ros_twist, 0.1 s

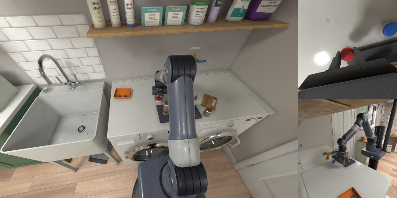R 589 -36 61, 0 0 -100, -4 -100 0, 40. Camera 20 140 722, 66 -11 -75, -17 -99 0

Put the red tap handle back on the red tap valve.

twist: {linear: {x: -0.116, y: -0.037, z: 0.193}, angular: {x: 0.00, y: 0.00, z: 0.00}}
gripper: {position: 0.029}
